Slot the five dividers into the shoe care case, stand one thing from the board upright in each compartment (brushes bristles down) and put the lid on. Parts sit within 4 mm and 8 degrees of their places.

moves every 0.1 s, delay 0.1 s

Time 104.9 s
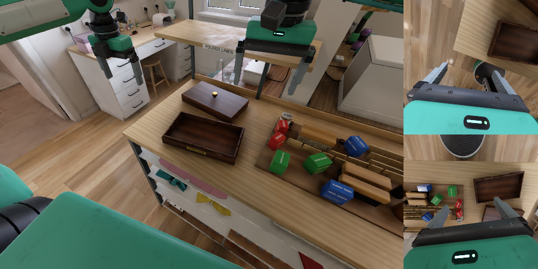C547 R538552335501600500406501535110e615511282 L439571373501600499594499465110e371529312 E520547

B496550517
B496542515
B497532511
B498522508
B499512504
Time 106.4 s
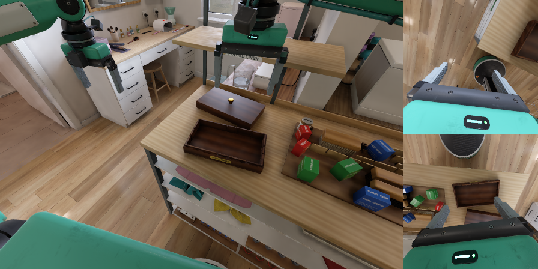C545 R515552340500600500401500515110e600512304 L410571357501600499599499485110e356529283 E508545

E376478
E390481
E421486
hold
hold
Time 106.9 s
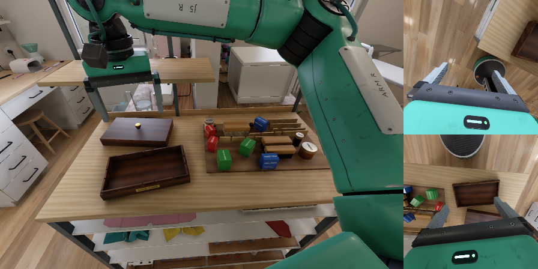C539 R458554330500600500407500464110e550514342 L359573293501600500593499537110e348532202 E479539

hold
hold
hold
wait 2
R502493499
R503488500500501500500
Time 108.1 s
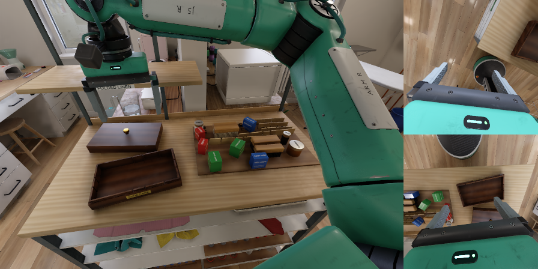C539 R463555334500600500402500480110e555514344 L357573290501600500592499539110e348532198 E477539

R517510509500520500496e517501501 L501499499
R517510509500519500500e517500500
R518509509500519500497
R518509509500520500500
R518509509500520501497
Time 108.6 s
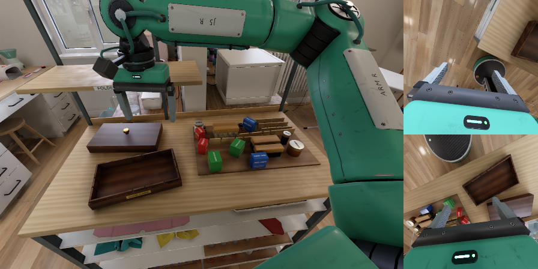C539 R472560339500600501401500515103e565515344 L357574290501600500592499539110e348532198 E477539

R517510510500519501500
R517510509500519500495
R517509509500520500500
R517509509500520500496
R518509509500519500500e516501498
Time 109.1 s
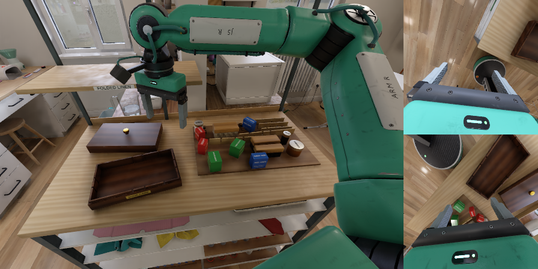C539 R480566344499600501413499549091e574517344 L357574290501600500592499539110e348532198 E477539

R518509509500519500494e516501497
R518508509500520501500e516502497
R518509509500520501495
R518509509500519500500
R517509509500519500494
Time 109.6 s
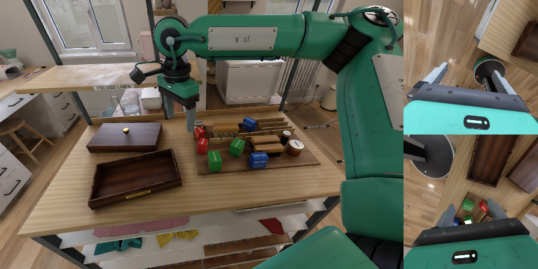C539 R488571349499600501435498576080e583518342 L357573290501600500592499539110e348532198 E477539

R517509509500519500500
R518509509500520501494
R518509509500520501500
R518508509500520500494
R517508509500519500500e512501496
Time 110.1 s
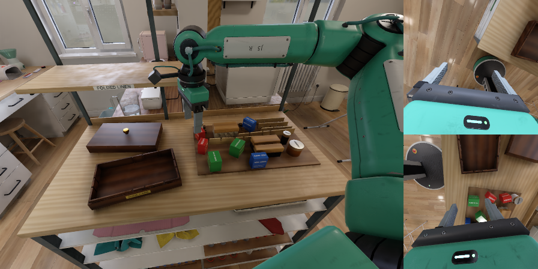C539 R497576355498600501466498594062e591520341 L357573290501600500592499539110e348532198 E477539

R517509509500519500494
R517509509500519501500
R518508510500520501494
R518508510500520501500
R518508510500519500495
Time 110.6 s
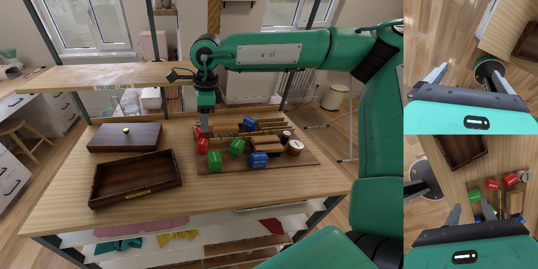C539 R505580360498600502501498600050e598522339 L357573290501600500592499539110e348532198 E477539

R517508509500519500500
R517508509500520500494
R517508509500520500500e510502496
R517508509500519501495e510502496
R517507509499519501500
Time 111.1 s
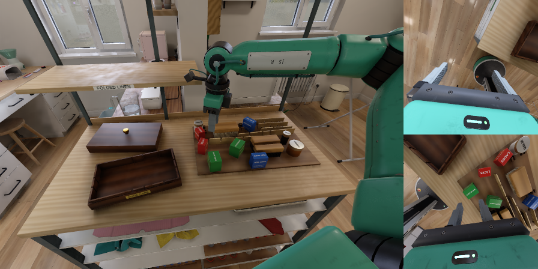C539 R514585365498600503536498593034e605524336 L357573290501600500592499539110e348532198 E477539

R518508510499520500496
R518508510500520500500
R517508510500519500496
R517507509500519500500
R518507509499520500497
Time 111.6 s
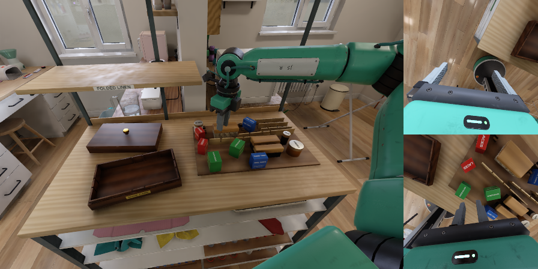C539 R523590371498600502566500575026e610528334 L357574290501600500592499539110e348532198 E477539

R518507509499519501500
R517507510500519501497e508502495
R517507510500520500500
R517507510500520500500
R518507510499519500500
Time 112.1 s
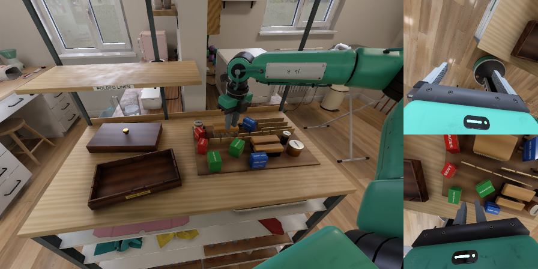C539 R531594376498600502588501547020e615530332 L357573290501600500592499539110e348532198 E477539

R517507510499519500500
R517507510500520500500
R517507510500520500497
R518506509499519500500
R517506510499519500500
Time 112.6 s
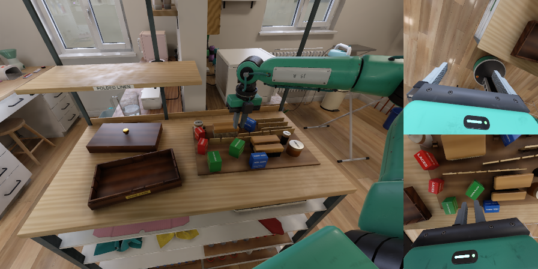C539 R540598382498600502599502513017e619533330 L357573290501600500592499539110e348532198 E477539

R517506510500520500500e506512499
R517506510500519500500
R518506510499519500500
R518505511499520500500
R517506510500520500500
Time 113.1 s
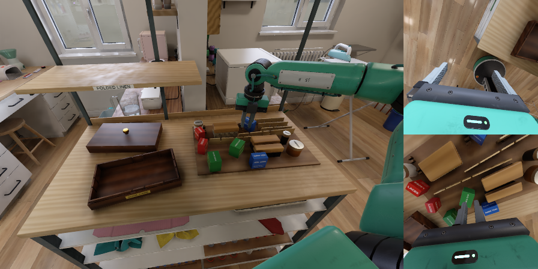C539 R549601388498600501598502478017e623538328 L357573290501600500592499539110e348532198 E477539

R518506510500519500500
R518506510500519500500
R518505510499520500500
R517505510499520499500
R517504511500519499500
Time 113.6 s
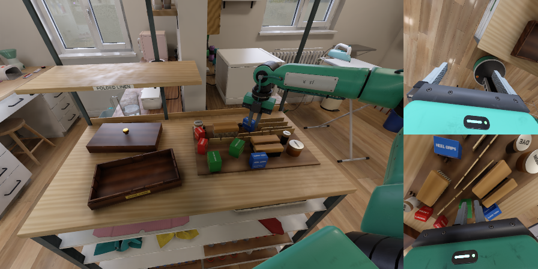C539 R558605394499600501583501445017e625540327 L357573290501600500592499539110e348532198 E477539

R517504511500519500500e502507500
R518504511500520500500e502510501
R518505510499520500500e501507501
R517504510500519500500e499503502
R517505510500519500500e499501501
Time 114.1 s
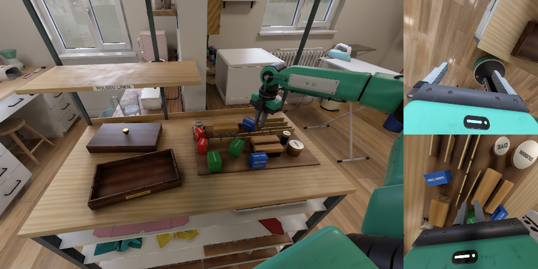C539 R567607400499600500559501419017e626543327 L357573290501600500592499539110e348532198 E477539

R518505511500519499500
R518505511500519499500
R517505510499519500500
R516505509500517500500
R514504508500514500500
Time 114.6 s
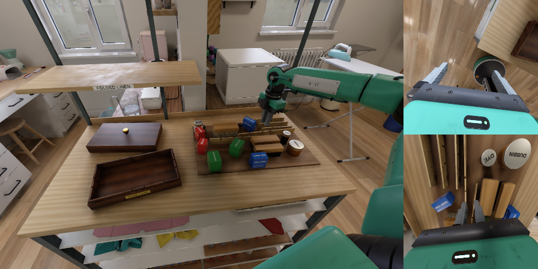C539 R576610405499600500529500404017e626544327 L357573290501600500592499539110e348532198 E477539

R509502505
hold
hold
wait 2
R501499499500501500500
R500499498
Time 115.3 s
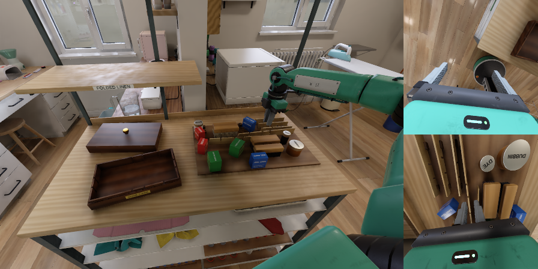C539 R578611407499600500523500403017e626545327 L357573290501600500592499539110e348532198 E477539

R500498498
R500498498
hold
hold
R507504504500503499500
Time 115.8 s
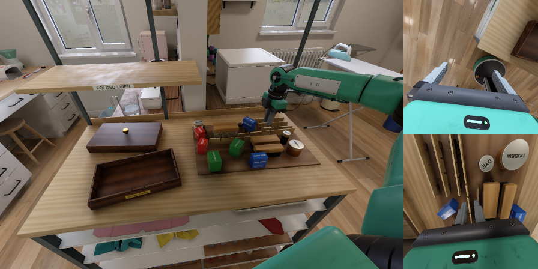C539 R578611407499600500522500402017e627545327 L357573290501600500592499539110e348532198 E477539

R514508508500506499500
R512509506500505500500
R505507502
R501504499
hold
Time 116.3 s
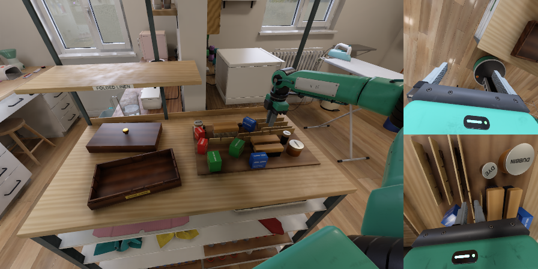C539 R582615409500600500516500401017e626546327 L357573290501600500592499539110e348532198 E477539

R500499499
hold
R500500499
R501504499500501500500
R501510499
R502518500501501499500
R503523501501501498500
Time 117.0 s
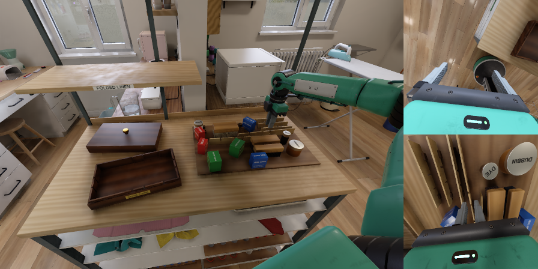C539 R582618409500600500516500401017e626547328 L357573290501600500592499539110e348532198 E477539

R503524501
R501520501
R500514500
R500509499
hold
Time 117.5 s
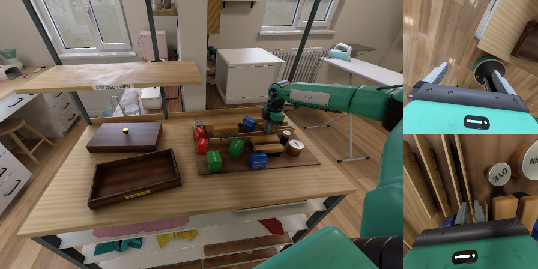C539 R583629410502600500515500401017e625550329 L357573290501600500592499539110e348532198 E477539

R500500499
hold
R500499498500500500483
hold
R500499499
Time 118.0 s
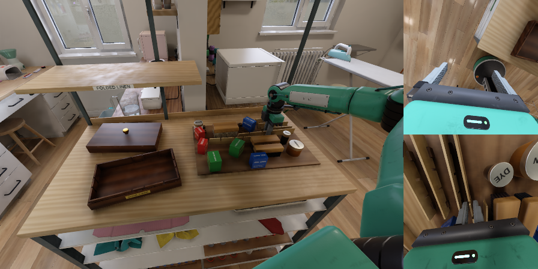C539 R583630410502600500515500401003e625550329 L357573290501600500592499539110e348532198 E477539

hold
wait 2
R501492498
R501484498
R501471498
R499462498500499500500
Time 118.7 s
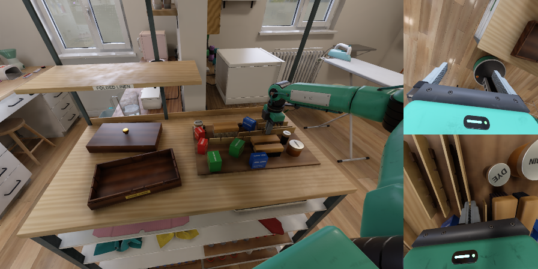C539 R583626410501600500515500401003e626549328 L357573290501600500592499539110e348532198 E477539

R489460493499495500500
R479465488498491499500
R473477485498486499500
R472487484498482500500
R472494484498481500500
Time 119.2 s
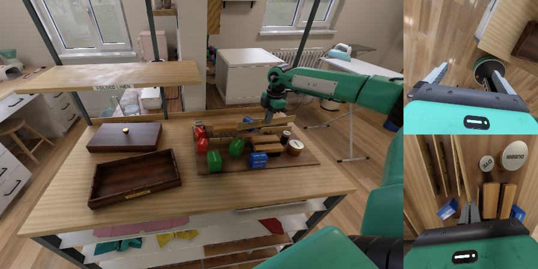C539 R575610405502600499530498405003e625545328 L357573290501600500592499539110e348532198 E477539

R473496484498481500500
R473498485498481500500
R473499485498480500500
R473499485498480499500
R474499484498481499500
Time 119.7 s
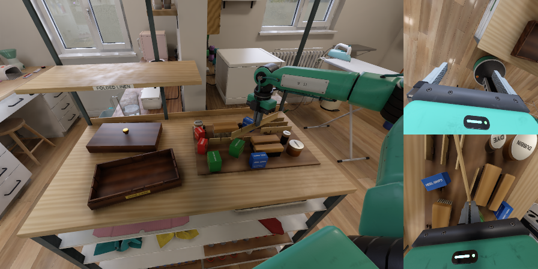C539 R560609398504600496561494421003e621544332 L357573290501600500592499539110e348532198 E477539

R473499484498481500500
R473500485499481500500e487495509
R473500485499481500500e485494510
R474500485498481499500e484494510
R474500485498480499500
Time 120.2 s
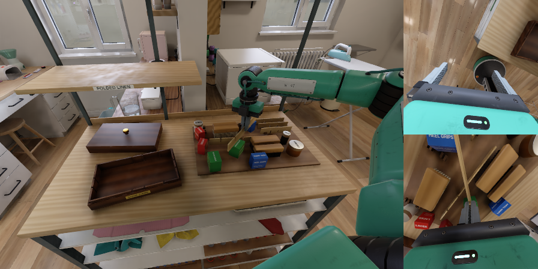C539 R546609390507600495584492447003e614542336 L357573290501600500592499539110e348532198 E477539

R474500486499480499500
R473499486499481500500
R474499486499481500500
R474500485499480500500
R474500485499481500500
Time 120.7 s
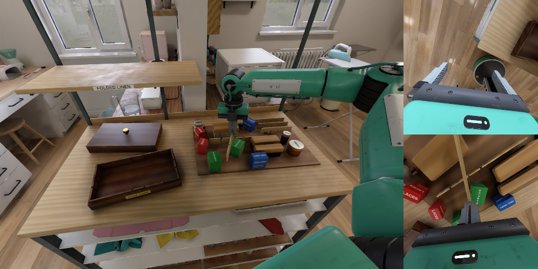C539 R532609383510599496597489480003e606540341 L357573290501600500592499539110e348532198 E477539

R473499486499481500500e478495510
R473499486499481499500e477494510
R474499486499480499500e477496510
R474500486499480500500e478498509
R474500486500481500500
